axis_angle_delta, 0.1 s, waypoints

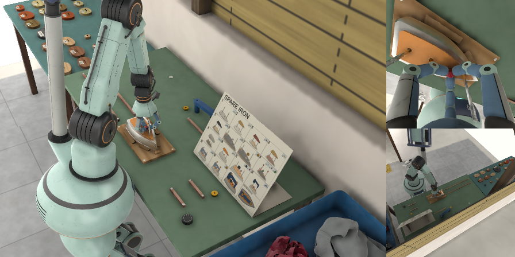R 235 187 68, 0 0 -100, 0 -100 0, 11, tips 0 -13 132, 11 6 132, -12 6 132. Base. Camera -335 -1155 1246, 39 67 -63, 86 -51 0

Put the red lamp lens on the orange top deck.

position: 0.0 0.0 -0.4; gripper: 0.0; thumb: 0.0 0.2 -0.1; index: -0.4 -0.2 -0.2; middle: 0.4 -0.2 -0.2
base: 0.0 0.0 0.0
